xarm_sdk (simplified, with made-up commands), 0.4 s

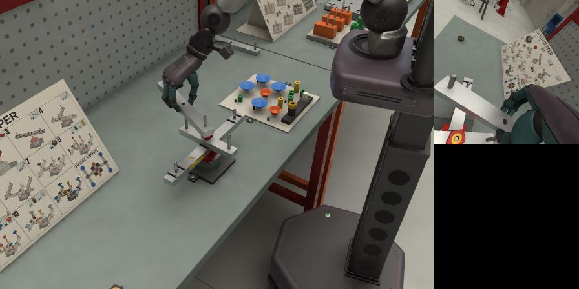R 510 292 209, -1 0 -100, 63 77 -1, 25, tips 15 26 124, 24 65 126, 7 66 125, -10 43 56, -22 42 51. Base. Camera 81 1179 909, 27 -71 -65, -94 -35 0
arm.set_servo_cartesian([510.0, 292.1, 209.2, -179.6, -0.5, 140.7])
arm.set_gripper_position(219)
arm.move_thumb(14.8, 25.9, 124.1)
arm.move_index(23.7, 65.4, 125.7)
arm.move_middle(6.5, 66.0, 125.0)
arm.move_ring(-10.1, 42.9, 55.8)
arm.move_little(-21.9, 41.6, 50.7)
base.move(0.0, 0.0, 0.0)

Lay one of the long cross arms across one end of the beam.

arm.set_servo_cartesian([484.7, 401.4, 181.0, -179.9, -0.5, 161.4])
arm.set_gripper_position(87)
arm.move_thumb(16.9, 46.1, 118.2)
arm.move_index(22.2, 53.9, 122.4)
arm.move_middle(5.6, 57.5, 121.6)
arm.move_ring(-10.2, 43.2, 55.6)
arm.move_little(-21.2, 40.8, 51.4)
base.move(0.0, 0.2, 0.0)
